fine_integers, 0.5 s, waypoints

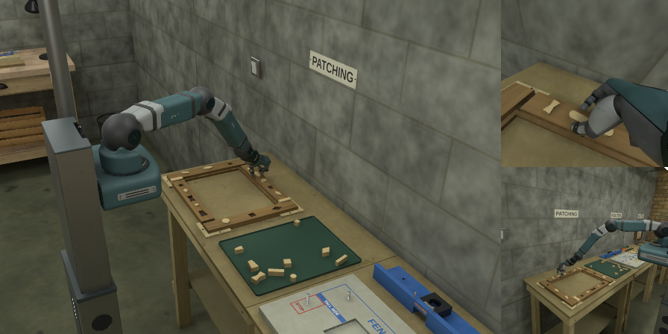R 704 346 38, 4 44 -90, 100 -8 0, 18, tips 15 24 125, 16 69 125, 6 44 72. Base. Camera -255 -1377 1073, 42 78 -46, 88 -47 0
70369,34603,3801,-20536,-18931,-4824,1771,1542,2368,12471,1554,6925,12516,635,4355,7197,0,0,0

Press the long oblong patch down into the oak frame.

70187,34606,4960,-20561,-18930,-4823,1767,1555,2376,12473,1539,6921,12508,635,4355,7397,0,0,5
